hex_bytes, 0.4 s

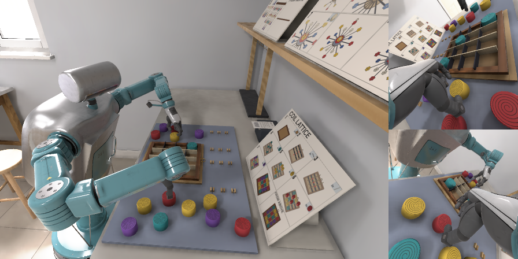R -85 542 522, 0 100 1, -23 -1 97, 32, tips 16 14 109, 15 80 110, 6 43 74. L -94 566 917, 0 100 0, -66 0 75, 32, tips 15 -14 109, 15 -80 110, 6 -44 74. Base. Camera 616, 1 51 86, 100 -1 0

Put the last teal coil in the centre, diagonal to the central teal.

94F4478797FA803844A9B800800800800800800800800800800800800800800800A8E800800800800800800800800800800800800
